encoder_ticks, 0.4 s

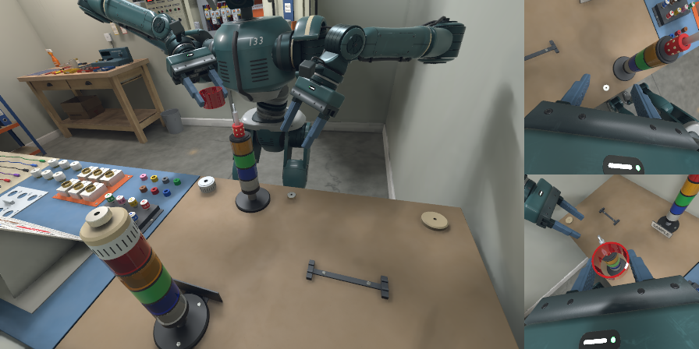R joints 138 32 -114 127 -86 29 43, 376 40 322, 36 65 -67, 87 -49 -1, 55. L joints 89 87 -76 134 -79 67 13, 373 247 232, 35 -42 -84, -60 -79 14, 74. Torso joints 373. Base. Camera 856 391 500, -71 -37 -60, -37 92 -13
3620,2408,746,3497,1072,2375,2532,55,3064,3038,1184,3568,1145,2806,2191,74,373,0,0,2048

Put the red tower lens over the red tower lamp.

3595,2280,775,3390,1089,2360,2548,51,3028,3096,1144,3578,961,2894,2487,74,374,0,0,2048
